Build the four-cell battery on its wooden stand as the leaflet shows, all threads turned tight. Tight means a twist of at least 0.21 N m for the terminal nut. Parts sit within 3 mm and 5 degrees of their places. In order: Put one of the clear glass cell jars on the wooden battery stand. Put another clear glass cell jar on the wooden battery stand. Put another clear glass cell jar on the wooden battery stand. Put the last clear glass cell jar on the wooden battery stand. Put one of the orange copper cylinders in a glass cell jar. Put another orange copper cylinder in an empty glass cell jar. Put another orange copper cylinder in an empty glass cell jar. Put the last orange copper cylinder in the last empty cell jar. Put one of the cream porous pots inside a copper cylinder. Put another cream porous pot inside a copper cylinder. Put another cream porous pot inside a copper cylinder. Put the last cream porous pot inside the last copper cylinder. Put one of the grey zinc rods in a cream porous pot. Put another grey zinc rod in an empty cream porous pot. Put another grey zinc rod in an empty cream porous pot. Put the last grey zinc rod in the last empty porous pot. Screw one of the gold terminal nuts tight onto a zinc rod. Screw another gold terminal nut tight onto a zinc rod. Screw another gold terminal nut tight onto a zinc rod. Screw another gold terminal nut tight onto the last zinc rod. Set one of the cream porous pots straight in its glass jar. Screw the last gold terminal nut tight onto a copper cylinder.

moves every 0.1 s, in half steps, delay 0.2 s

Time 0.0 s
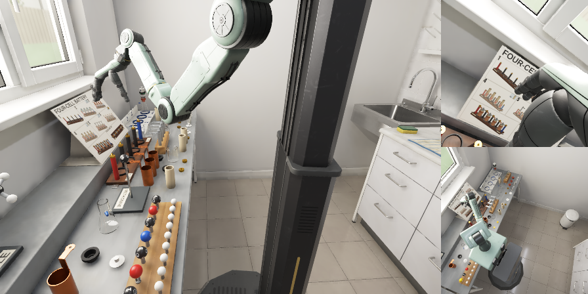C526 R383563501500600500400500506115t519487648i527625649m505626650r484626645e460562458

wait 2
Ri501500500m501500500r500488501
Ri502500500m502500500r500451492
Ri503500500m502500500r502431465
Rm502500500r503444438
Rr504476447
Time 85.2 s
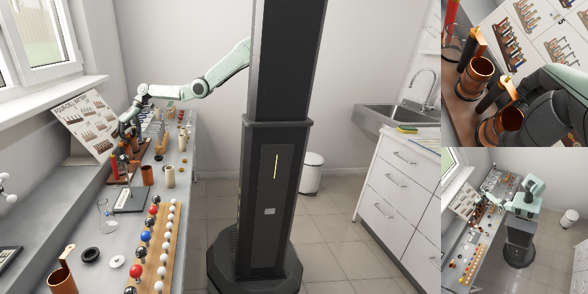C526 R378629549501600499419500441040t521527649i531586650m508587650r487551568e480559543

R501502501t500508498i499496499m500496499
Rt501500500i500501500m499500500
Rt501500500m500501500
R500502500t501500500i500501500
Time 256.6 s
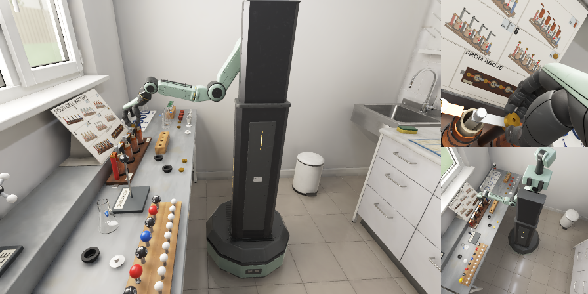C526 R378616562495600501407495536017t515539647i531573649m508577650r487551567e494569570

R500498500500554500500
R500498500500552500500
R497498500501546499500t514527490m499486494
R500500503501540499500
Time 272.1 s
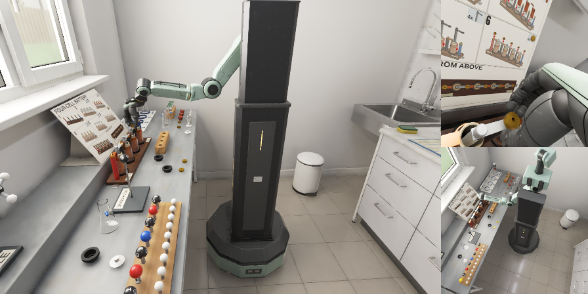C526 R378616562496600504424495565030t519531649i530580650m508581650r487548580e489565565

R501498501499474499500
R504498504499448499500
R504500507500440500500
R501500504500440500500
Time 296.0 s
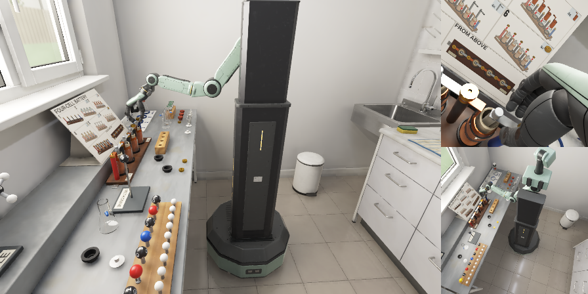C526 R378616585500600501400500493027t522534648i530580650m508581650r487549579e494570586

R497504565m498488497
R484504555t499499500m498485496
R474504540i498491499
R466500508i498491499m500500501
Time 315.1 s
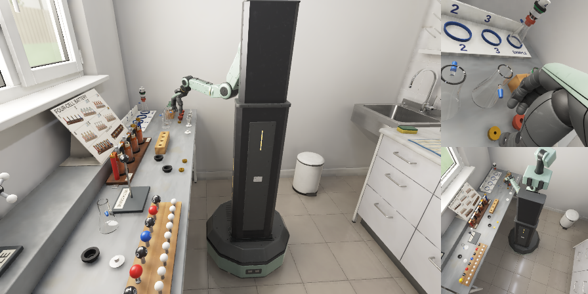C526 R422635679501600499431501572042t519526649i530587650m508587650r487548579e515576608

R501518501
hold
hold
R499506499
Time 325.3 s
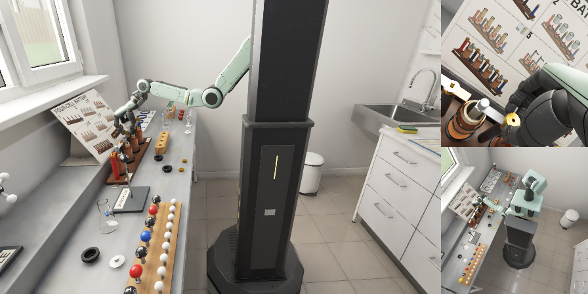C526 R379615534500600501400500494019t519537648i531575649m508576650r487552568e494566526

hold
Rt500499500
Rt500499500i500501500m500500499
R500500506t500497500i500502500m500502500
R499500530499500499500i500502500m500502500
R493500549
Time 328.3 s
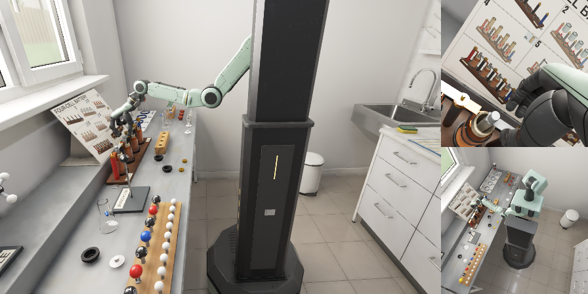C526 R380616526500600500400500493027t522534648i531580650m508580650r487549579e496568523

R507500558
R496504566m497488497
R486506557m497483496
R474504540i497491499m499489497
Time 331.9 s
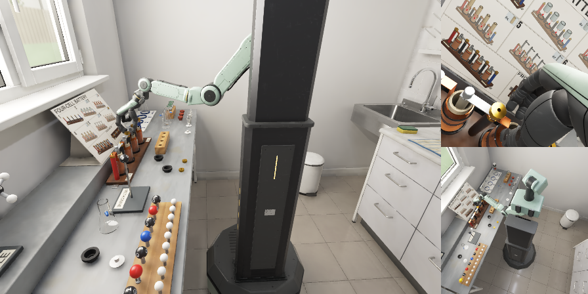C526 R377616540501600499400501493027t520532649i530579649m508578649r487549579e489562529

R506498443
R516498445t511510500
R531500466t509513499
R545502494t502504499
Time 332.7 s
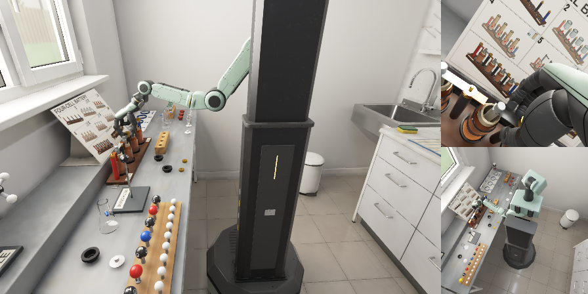C526 R383616529500600500400500492031t521533648i531580649m510587651r487549579e498569524

R486506557i500499500m497484496
R477502542i498491499m499490497
R483498520i498490499m500499500
R490498501i499497500m501503501
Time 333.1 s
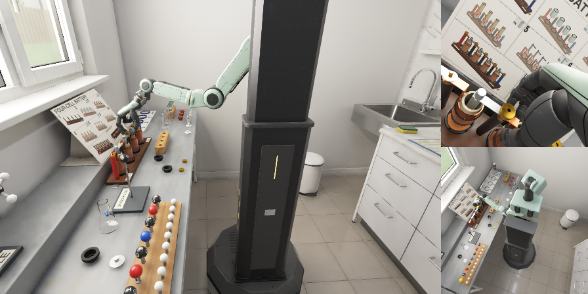C526 R381616540501600500400501493030t520532648i531584650m508578649r487549579e493565529

Ri500501500
hold
hold
hold
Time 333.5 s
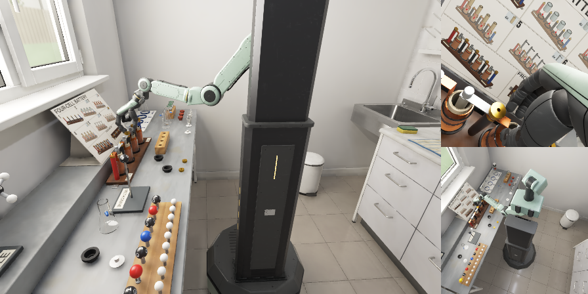C526 R379616541501600500400501493029t520532648i530580650m508580649r487549579e492564530

R486498489
R470500473
R475498458
R493500448
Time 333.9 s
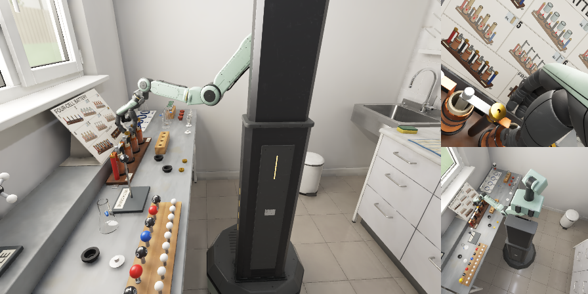C526 R377616540500600500400500493029t520532648i531581650m508580649r487549579e489562529

R506500443
R517500446t511510500
R531498466t509513499
R547502496t503505500
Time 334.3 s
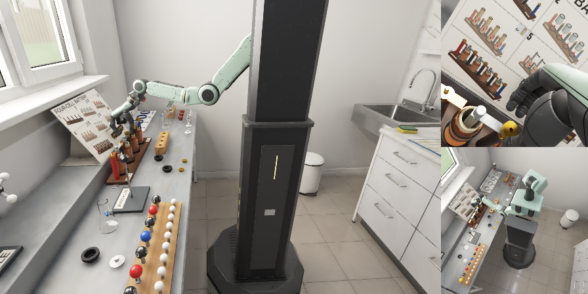C526 R376616530501600500400501493036t517525649i531581650m508580649r487549579e491565524

R541502524t499500500
R524500544t498498500
R507500558
R496504566m497488497
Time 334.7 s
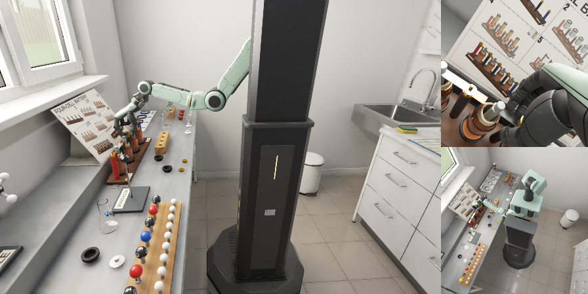C526 R384616529500600500400500492031t521533649i531581650m510587651r487549579e498569524

R484504555i500498500m497483496
R474502540i498491499m499489497
R466500508i498490498m500499500
R463498477i499497499m501503501
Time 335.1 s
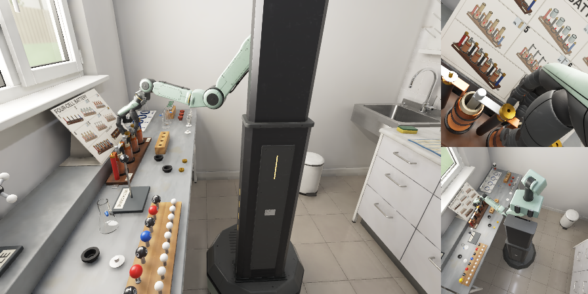C526 R381616540501600500400500493030t520532648i532584651m508578649r487549579e493565529

R475500455i500501500
R492500446
R507498442
R516498445t511509500
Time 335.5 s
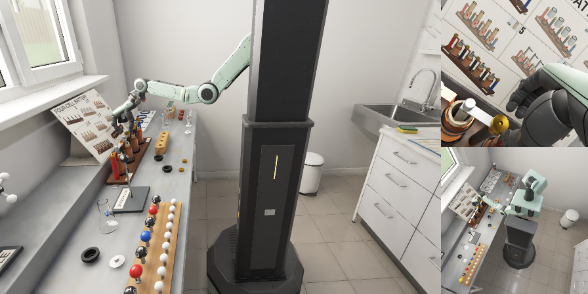C526 R375616536501600500400501493034t512527648i531580650m508580649r487549579e489562527

R530500465t509512499
R545502494t502504499
R541502527t499500500
R524498547
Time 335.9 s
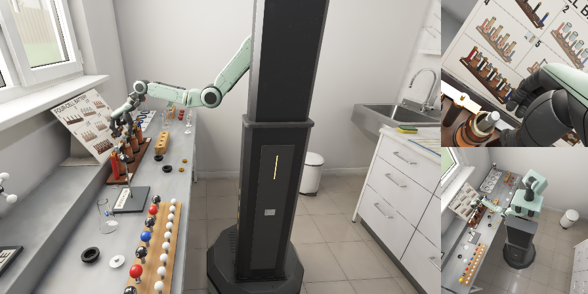C526 R380616526500600500400500493028t522533648i531580650m508580650r487549579e496568523

R507502558
R496504566m497488497
R486504557m497484496
R474502540t499500500i498491499m499490497
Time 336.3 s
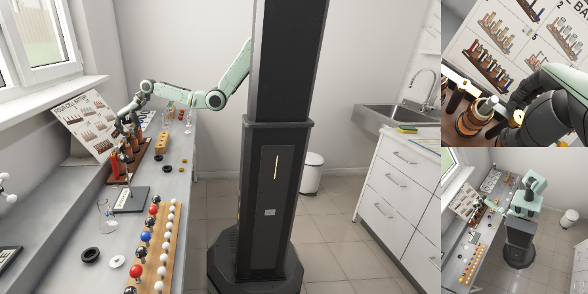C526 R383615534500600499400500492036t520532649i532585651m509590652r487549579e496568527

R466500508i498490499m500499500
R463498477i499497500m501503501
R475500455i500501500
R492500446
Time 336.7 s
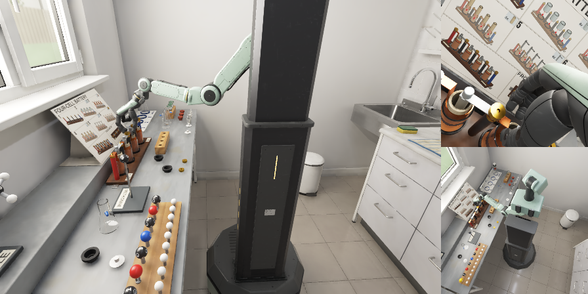C526 R377616541501600499400501493027t519532649i530579650m508577649r487549579e489562529

R507498442t506503500
R517498443t512508500
R531498463t511513499
R545502494500500500500t503505499
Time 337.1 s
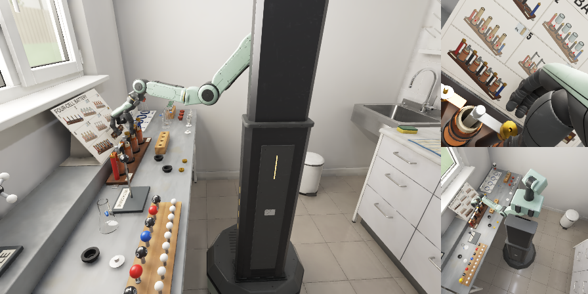C526 R376616530501600500400501493035t516526649i531580650m508580650r487549579e491565524

R541502527t499500500
R522500548
R505502559
R496504569t499499500m497490498
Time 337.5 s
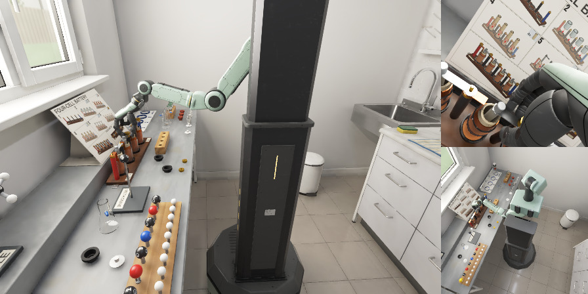C526 R384615529500600499400500492031t521533648i531580650m510586651r487549579e498569524

R486504559m497484496
R473502544i497492498m498488496
R466500511i498490498m500498499
R465498476i500497500m500503501
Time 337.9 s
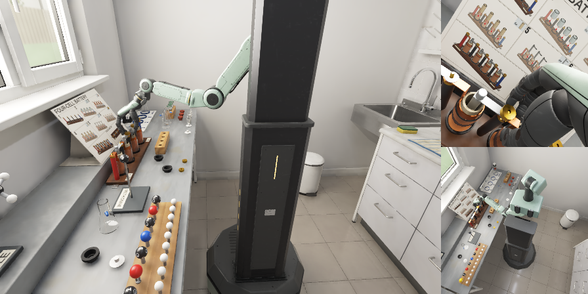C526 R381616540500600500400500492030t520532648i531584651m508578649r487549579e493565529

R475498452i500501500
R492500443m500502501
R506500443i500501500
R516498445t513508500
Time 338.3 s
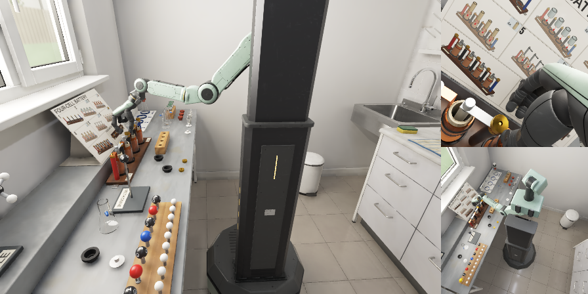C526 R375616536501600500400501493034t511527648i530579649m508580649r487549579e489562527

R533498462t513513499
R547502493t504506499
R540502526t499500500
R522500548
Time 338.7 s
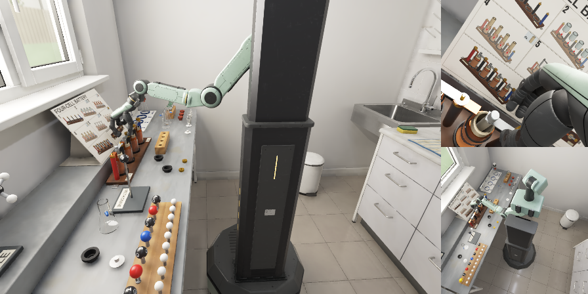C526 R380616526500600500400500493028t522533648i531580650m508580650r487549579e496568523

R507500561
R497504568t499499500m498489497
R486504557m498484496
R477502542500502500500m499488496
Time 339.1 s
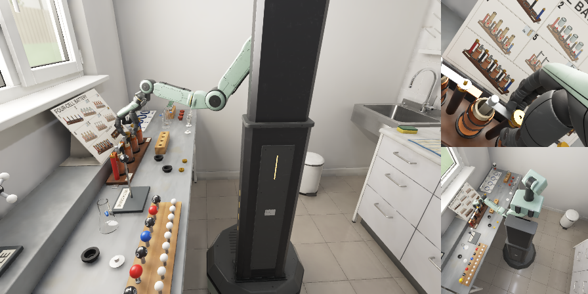C526 R383615534500600499400500491035t520533648i532583650m509590652r487549579e496568527

R487500504500488506500i498490499m500499500
R499498470499470510500i499497499m501503501
R503500460500464508500i500500501
R504500467500466503500i501498500
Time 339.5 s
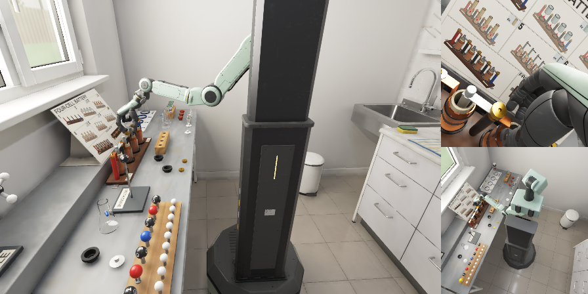C526 R380616540498600499401498485028t520532648i530580650m508578649r487549579e494566530

R503500483500478500500
hold
R501500504
hold
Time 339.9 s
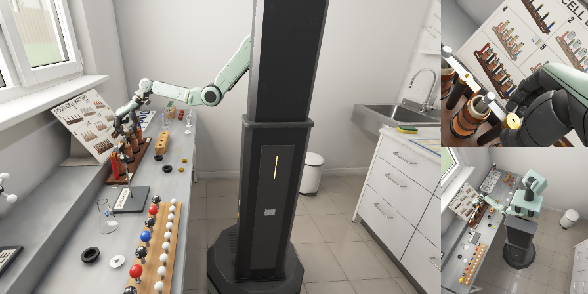C526 R380616534495600499406495465029t520532648i531580650m508580649r487549579e493565530

Ri500501499
hold
Rt500502500i500495500m500497500
R499502501t500504500i500497500m500495500
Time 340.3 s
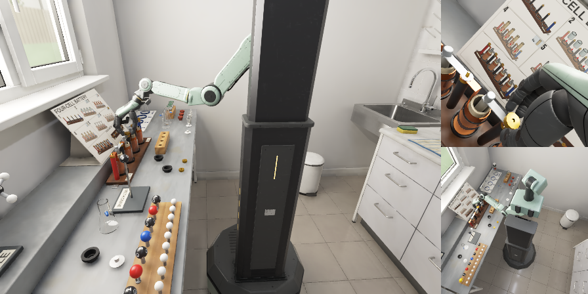C526 R380616534495600498406495466029t520532648i531580650m509580650r487549579e493565530

Ri500496500m499500500
Rt499503500i500496500
Rt499498500m500502500
Rt500502500i499499500m500498500
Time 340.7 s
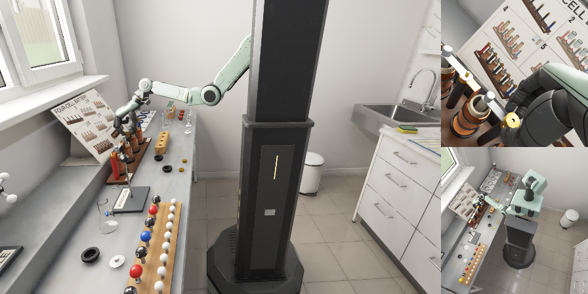C526 R380616534496600498406495466023t520535648i531576650m508579650r487549579e492565530

Rt501510497i499496498m500494498r500500497
R501500501t501513497i499495498m500493498
Rt501513497i499494498m500494498r500500496
Rt501515496i498493498m500492497r500500497
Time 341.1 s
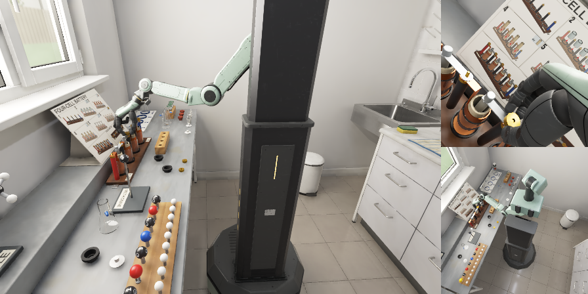C526 R380616534496600498406495466019t520537648i531574649m508578649r487549577e493565530

R500498500500512500500t501517494i498491497m500491496r500500497
R500498500500530500500r500500497
R500498500500544500500r500501497
R500498500500552500500t503516495r500501497
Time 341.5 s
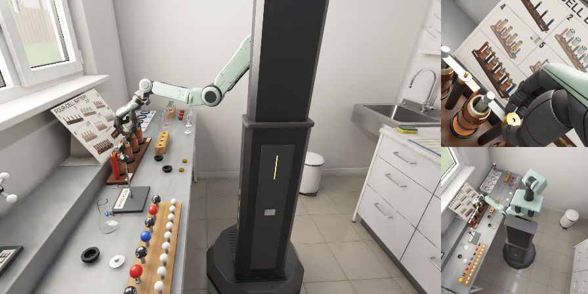C526 R380616534496600498403495476018t519539647i531574649m508578649r487549573e494566529

R500498500501556501500r500501497
R501498501501558501500t506519494i498491497m499488496r500501497
R500498500500558500500t507522492i498489496m499487495
R500498500500556500500t507525491i498488496m499486494r499501498
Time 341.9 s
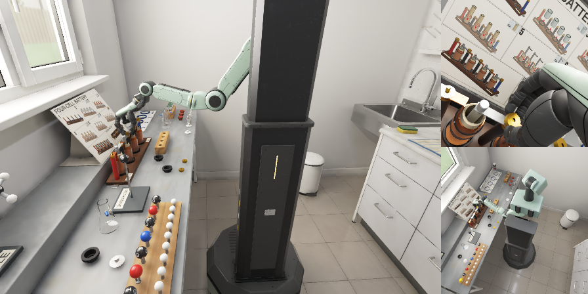C526 R380616534495600500402495517018t516539647i531574649m509578649r487550569e498570522

R500498500501554501500t508525491
R500498500501554499500
R501498501501554499500m499486494
R501498501501552499500
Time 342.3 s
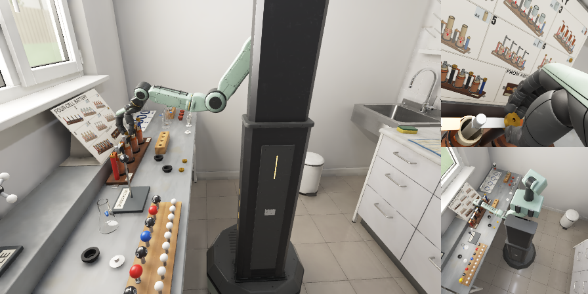C526 R379616533496600502417495555017t515539647i532573649m509578649r486551567e496568517

R501498501501548499500
R503498503500544500500
R504498504500532500500
R506498506501516499500t505524491i497490497m499481493
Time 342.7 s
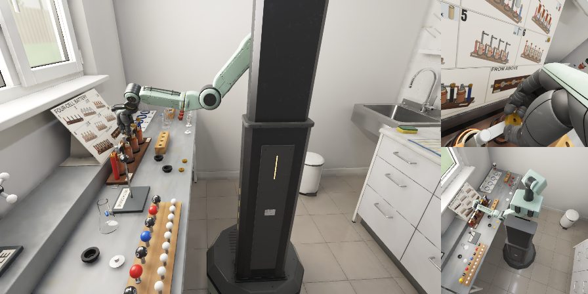C526 R379616533496600503441495581015t520541647i531571648m508579650r486551567e489563513

R508498506
hold
Rt501524492m499480492
Rt501513496i499495498m499489496
Rt500501500i500499500m500499500
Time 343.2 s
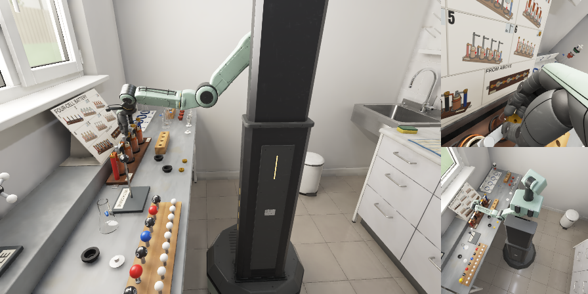C526 R378616533496600504447494584014t522541647i531569649m508579650r486551567e487561512

Rt500500499i500501500m500501500
Rt500500499
Rt500500499i499500499m500501499
Ri499499499
Rt499499500i499501499m500503500
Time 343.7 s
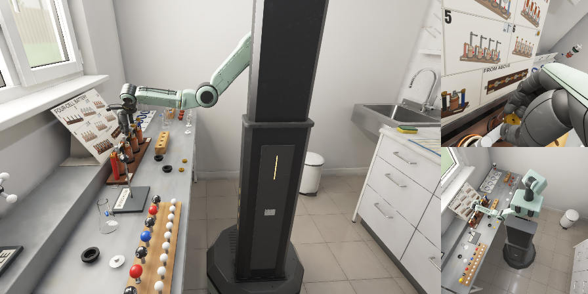C526 R379615533496600504447494585020t523538647i532573649m508580650r486551567e487561512

hold
Rt499499499m500501500
Rt499499499m500499500
hold
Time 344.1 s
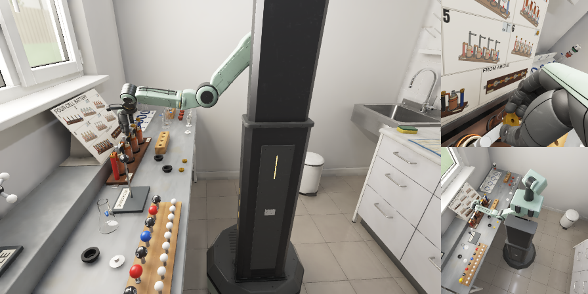C526 R379616534497600504447494585024t523536647i531575649m508583650r486551567e487561512

Rt499500500
Ri499498499
R503502500500488500500t497496502i499502501m500499500r501497512
R504504501499464499500t498500501i499500501m500497499r501498509
R506502500499446499500t498497501i500505501m500499500r500499507
